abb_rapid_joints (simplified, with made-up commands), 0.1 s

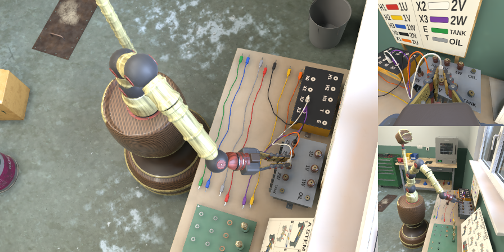R joints 43 11 24 100 91 45 -127, 652 -311 162, 85 17 -50, 20 -98 0, 12. Torso joints 34. Camera 609 -799 1788, -19 35 -92, 98 9 -17
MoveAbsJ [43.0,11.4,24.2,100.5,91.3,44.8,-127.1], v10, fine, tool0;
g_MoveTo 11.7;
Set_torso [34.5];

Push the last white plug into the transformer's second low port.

MoveAbsJ [43.1,11.7,25.1,100.3,92.9,45.4,-128.9], v40, fine, tool0;
g_MoveTo 0.1;
